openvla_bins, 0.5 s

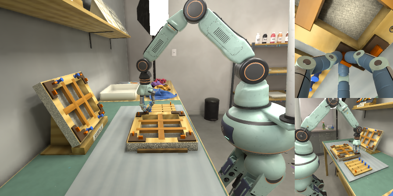R -8 63 1009, 3 95 30, -100 2 4, 5, tips 0 -11 146, 9 5 146, -9 5 146. Base. Camera 398, -4 -97 -26

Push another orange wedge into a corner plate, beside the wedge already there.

127 117 125 122 129 126 18 128 125 129 135 129 130 122 130 130 128 128 128
